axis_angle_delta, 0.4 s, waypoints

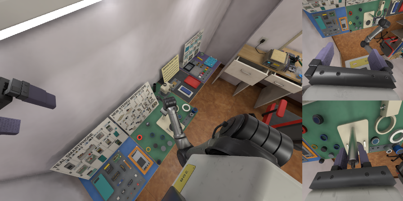R 309 -337 209, -1 0 -100, 0 -100 0, 32. L 460 83 753, -16 -22 -96, -26 -93 26, 94. Base. Camera 203 -47 971, 31 -34 -89, -74 -68 0

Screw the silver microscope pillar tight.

right position: 0.1 -0.1 0.0; rotation: 0.00 -0.01 1.00 48.1
left position: 0.0 0.0 0.0
base: 0.0 0.0 0.0
